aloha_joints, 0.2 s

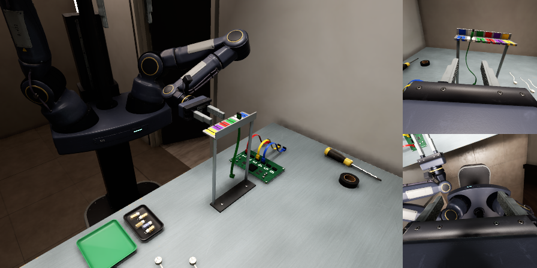R joints -58 25 -1 61 -11 111 55, 305 47 497, 0 0 -100, 0 -100 0, 110. L joints 48 60 46 146 -11 -102 120, 462 234 215, 98 19 0, 19 -98 1, 45. Torso joints 532. Camera 1068 -177 617, -73 43 -53, 52 86 -1
[0.840, 1.046, 0.800, 2.541, -0.190, -1.778, 2.093, 0.41, -1.014, 0.435, -0.015, 1.070, -0.193, 1.929, 0.958, 1.00, 0.532]

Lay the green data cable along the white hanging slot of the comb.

done
